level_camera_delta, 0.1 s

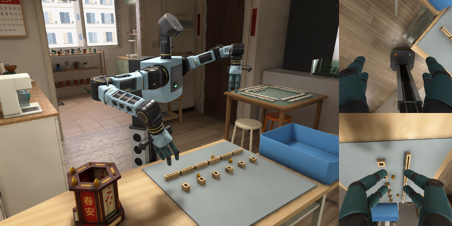R -7 476 878, 32 93 19, -51 0 86, 32, tips 19 -24 131, 19 24 131, -19 24 131, -19 -24 131. L 378 329 1442, 0 100 0, -37 0 -93, 112, tips 19 66 131, 19 -66 131, -19 -66 131, -19 66 131. Base. Camera 620, 0 32 95, 100 1 0

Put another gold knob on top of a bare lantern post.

R568529539501467499499t500500500i500500500m500500500r500500500 L500500500500500500500 B500500500
